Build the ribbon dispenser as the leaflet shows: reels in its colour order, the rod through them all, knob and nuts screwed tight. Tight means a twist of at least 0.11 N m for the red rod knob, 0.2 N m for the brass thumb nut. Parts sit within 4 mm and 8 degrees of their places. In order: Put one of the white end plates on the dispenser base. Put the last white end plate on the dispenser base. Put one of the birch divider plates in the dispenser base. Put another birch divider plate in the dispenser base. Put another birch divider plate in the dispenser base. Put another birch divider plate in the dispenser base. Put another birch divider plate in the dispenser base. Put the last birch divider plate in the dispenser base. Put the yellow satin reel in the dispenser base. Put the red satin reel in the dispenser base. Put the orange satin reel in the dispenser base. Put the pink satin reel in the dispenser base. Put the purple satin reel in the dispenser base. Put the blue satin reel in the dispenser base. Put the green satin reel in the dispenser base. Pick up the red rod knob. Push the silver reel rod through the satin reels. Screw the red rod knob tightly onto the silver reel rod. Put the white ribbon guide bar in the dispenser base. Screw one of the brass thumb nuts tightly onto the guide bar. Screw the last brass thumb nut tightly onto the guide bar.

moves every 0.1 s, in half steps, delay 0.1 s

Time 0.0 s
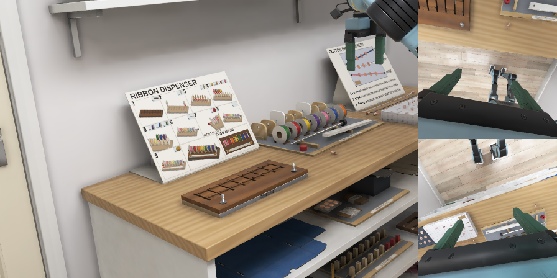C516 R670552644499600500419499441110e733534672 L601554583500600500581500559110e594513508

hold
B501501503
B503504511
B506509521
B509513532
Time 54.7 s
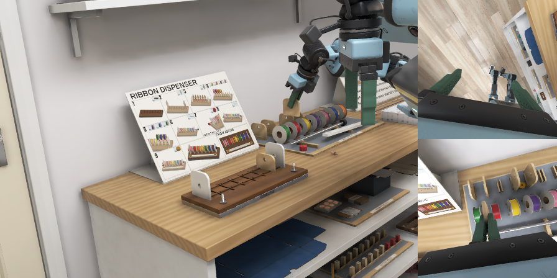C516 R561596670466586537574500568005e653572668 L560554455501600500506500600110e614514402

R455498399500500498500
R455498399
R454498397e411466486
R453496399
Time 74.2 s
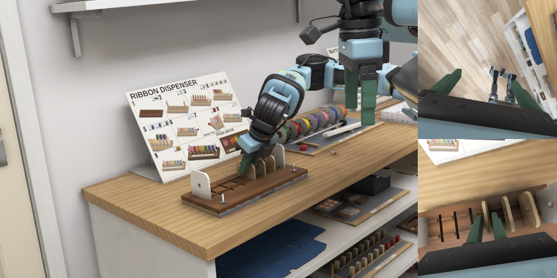C516 R514616578467587537575500567020e572559623 L560554455501600500506500600110e614514402

R502438502
R507426519
R515428540498500500508
R525458568e541478556
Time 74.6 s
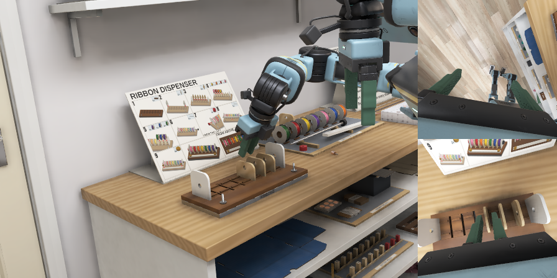C516 R515603580467587537574500567023e574554625 L560554455501600500506500600110e614514402

R532490591e554492574
R536506602
R536506602500498500500
R536506602
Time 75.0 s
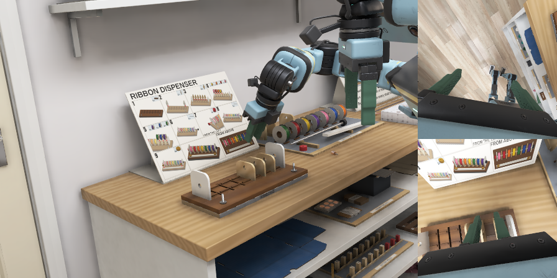C516 R524601603466587536574501567028e589553644 L560554455501600500506500600110e614514402

R537506600
R536506602
R536506602e580516551
R536506602e583516546
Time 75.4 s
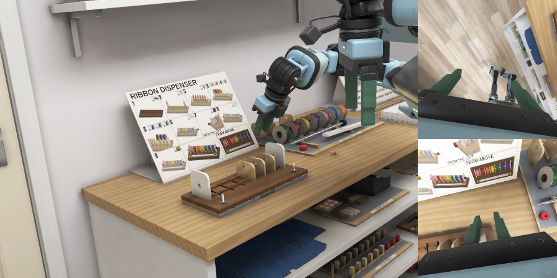C516 R532602625466587537574500567028e607557658 L560554455501600500506500600110e614514402

R537506600e585524542
R536506602e586526536
R534504602
R535506600500500500500
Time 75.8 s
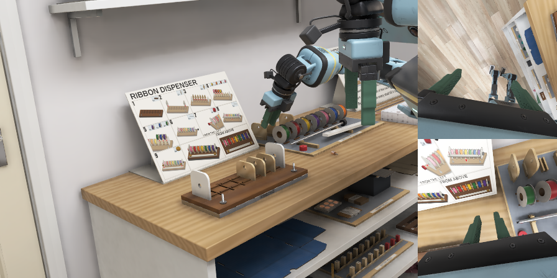C516 R540603647466587537574500567028e625563665 L560554455501600500506500600110e614514402

R535506600500498500500
R536506602
R536506602
R536506602
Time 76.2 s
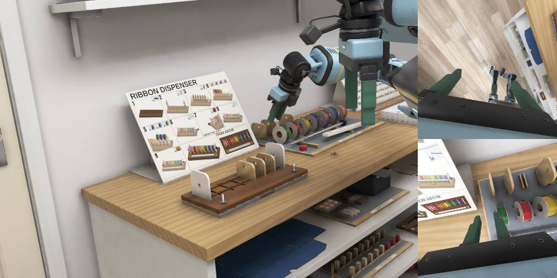C516 R548604669466587536573500568028e640568668 L560554455500600500506500600110e614514402

R536504602
R534506602
R534506602
R534506602
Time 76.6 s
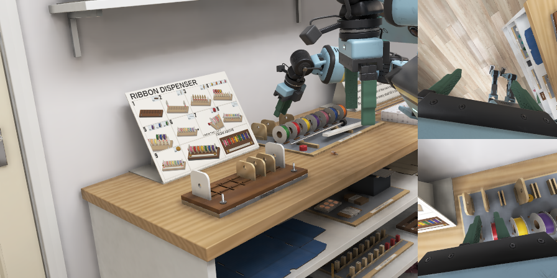C516 R556606691466587536573500568028e650571668 L560554455501600500506500600110e614514402

R535504598e523514497 Le500500500
R530504587
R523502570
R516502547
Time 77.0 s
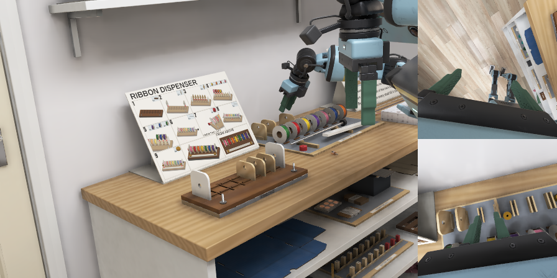C516 R562607708466587536573500568028e653573668 L560554455500600500506500600110e614514402

R510500530502498502500
R506500513
R503502505500500500500
hold
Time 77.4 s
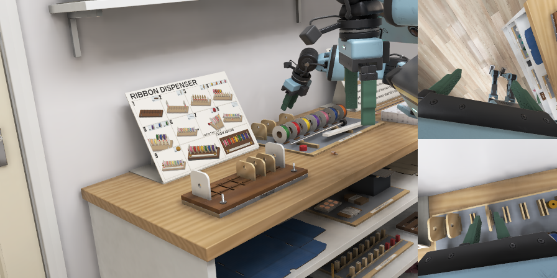C516 R564607714465586536573500569028e654573668 L560554455501600500506500600110e614514402

hold
hold
R500510500
R500524500500502500500
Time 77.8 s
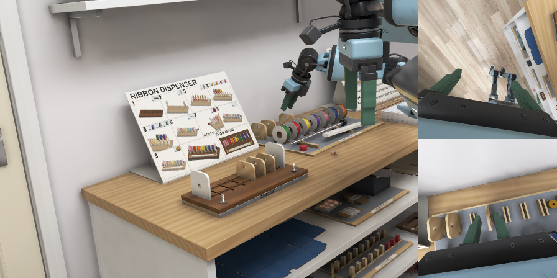C516 R564608714466587536573500569028e654573668 L560554455501600500506500600110e614514402

R500540500
R500550498
R500544498
R500530500
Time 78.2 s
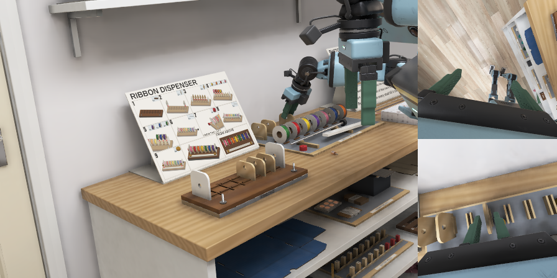C516 R564617714466587537573500568028e655573668 L560554455501600500506500600110e614514402

R500516500
hold
hold
R500500500500500500472
hold
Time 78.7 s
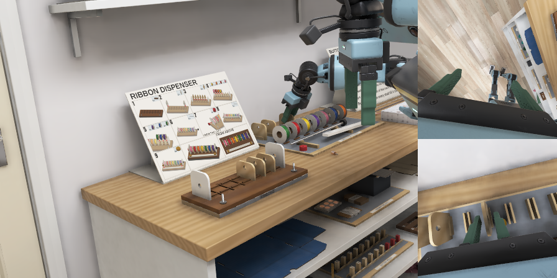C516 R564619714466587537573500568028e655574668 L560554455501600500506500600110e614514402

hold
hold
hold
hold
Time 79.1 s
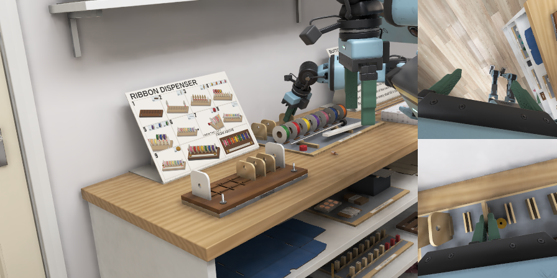C516 R564619714466587537573500568005e655574668 L560554455501600500506500600110e614514402

R500498500
R500492500
R500484500
R500472500
R500460500
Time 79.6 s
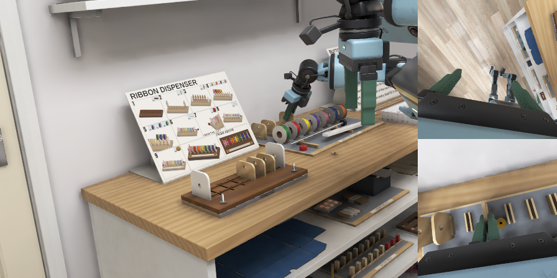C516 R564616714466587537573500568005e655573668 L560554455501600500506500600110e614514402

R498446500
R498438500
R500440500
R500448502
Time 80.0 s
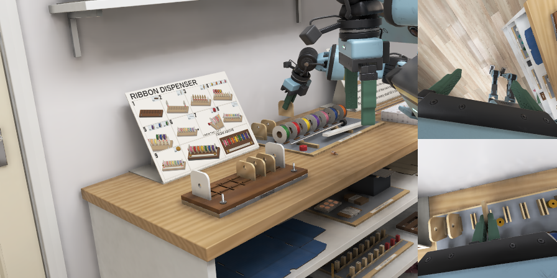C516 R564603714466587536573500568005e653572668 L560554455501600500506500600110e614514402

R500464502
R500478500
R500490500
hold
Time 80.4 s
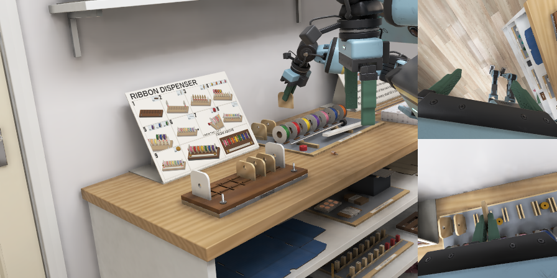C516 R564598714466587536573500568005e652571668 L560554455501600500506500600110e614514402

R500500500
hold
R500500498
R495500489
R493500479
R483498459e496506499 Le500500500
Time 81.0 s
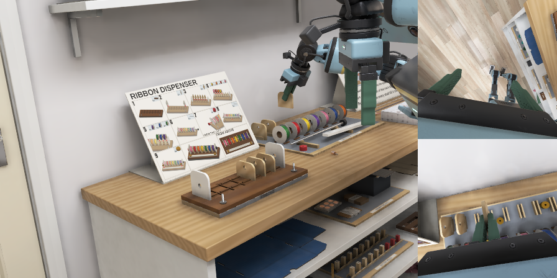C516 R563598712466587537573500568005e652571668 L560554455501600500506500600110e614514402

R478498440
R469496421
R464498406
R459496399
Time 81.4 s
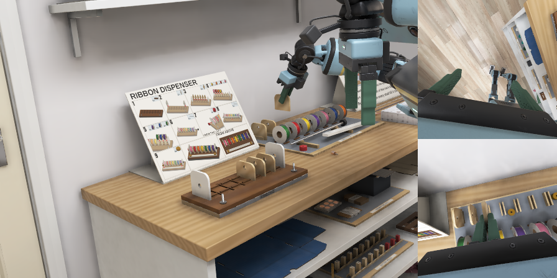C516 R556597695466586537573500568005e649571668 L560554455501600500506500600110e614514402

R460498398
R462498398
R461498400
R461496400
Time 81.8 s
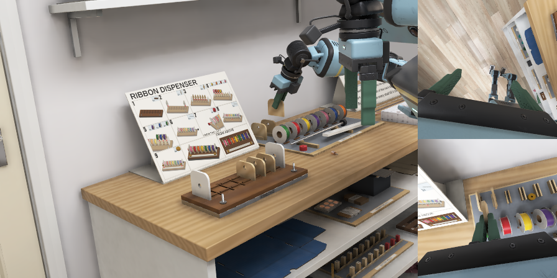C516 R548596674466586537573500568005e640568668 L560554455501600500506500600110e614514402

R462498398500500498500e437472491 Le500500500
R461498400
R459494399
R461498400
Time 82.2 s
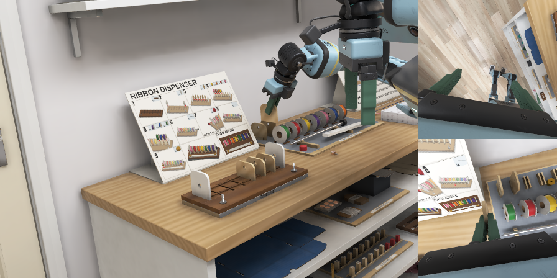C516 R539596651466586537573500568005e625562665 L560554455501600500506500600110e614514402

R461498400
R461496400500502500500
R459496399e415470456
R459496399e422468453
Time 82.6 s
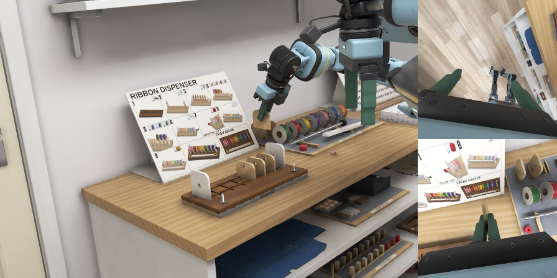C516 R530595629467587537574500567005e608556658 L560554455501600500506500600110e614514402

R459496399
R461496400
R460496398
R459496399
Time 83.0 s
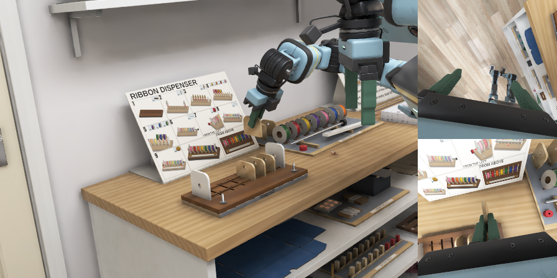C516 R521594607466587537574500567005e590552645 L560554455501600500506500600110e614514402

R461498400e434482422
R461496400
R460496398
R459496399500500502500
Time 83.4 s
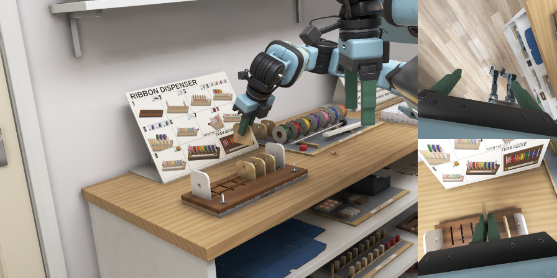C516 R513593585467587537574500567005e577549627 L560554455501600500506500600110e614514402

R463496406500500500500
R473496434497500490500
R487500466497500481500
R495528491496500485500
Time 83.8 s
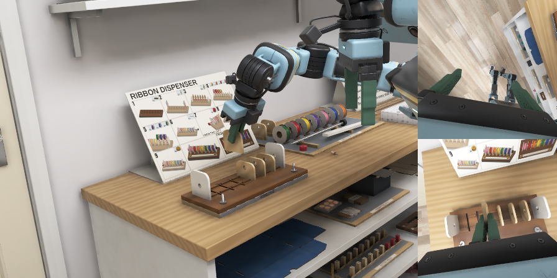C516 R507593570473589536574495567005e569549612 L560554455501600500506500600110e614514402

R498558500499498494500
R500572502
R502564500500500500500
R500548500e498516502
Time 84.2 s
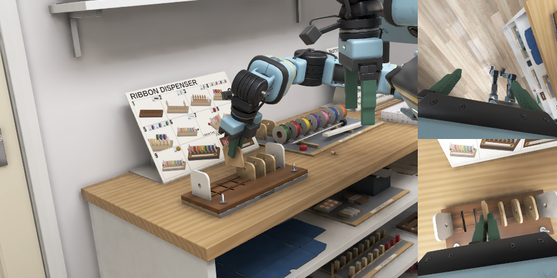C516 R507605570476590535573493568005e568554612 L560554455501600500506500600110e614514402

R500532502
R500514500
hold
hold
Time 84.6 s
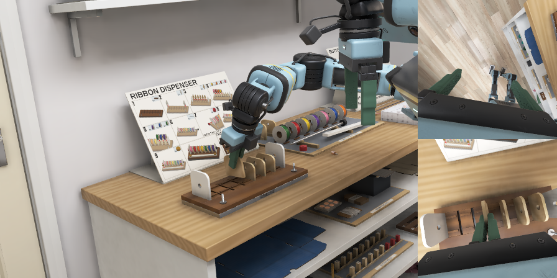C516 R507611570476590535574493567005e567557612 L560554455501600500506500600110e614514402

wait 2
R502504500
R502508500498500498500
R502512500
R500514500
R500514500
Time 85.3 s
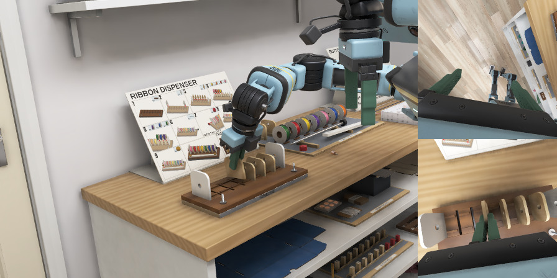C516 R507612570477591535574493567005e567558612 L560554455501600500506500600110e614514402

R500510500
R498506500
R496504499
R494502501
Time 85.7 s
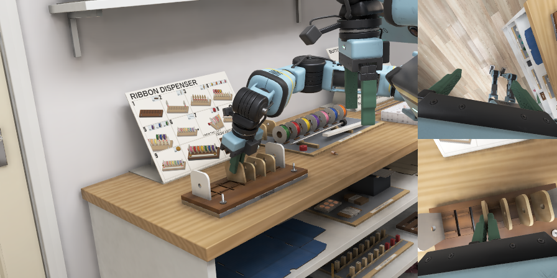C516 R507614570477591535574493567005e567559612 L560554455501600500506500600110e614514402

R494502501502500502500
R498502502501500506500
R502504498500500512500
R502506498502500514500
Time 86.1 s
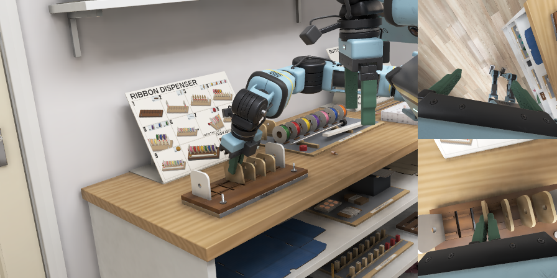C516 R506615571474590536574495567005e567559613 L560554455500600500506500600110e614514402

R502508498502500514500
R502510500
R502514500
R502516500500500500500
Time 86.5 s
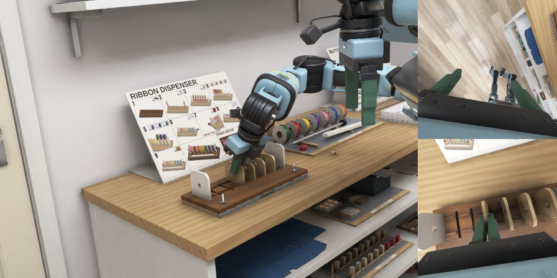C516 R507616570467587537574500567005e568560614 L560554455500600500506500600110e614514402

R502512500
hold
R500504500
hold
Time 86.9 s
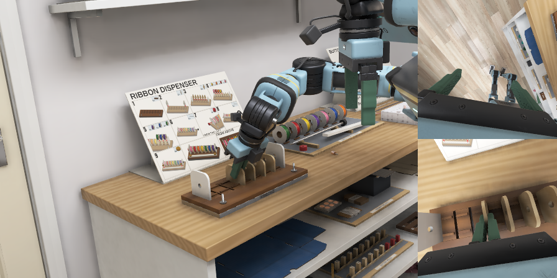C516 R507618570467587537574500567005e568561614 L560554455500600500506500600110e614514402

hold
R500504500500500500515
hold
hold
hold
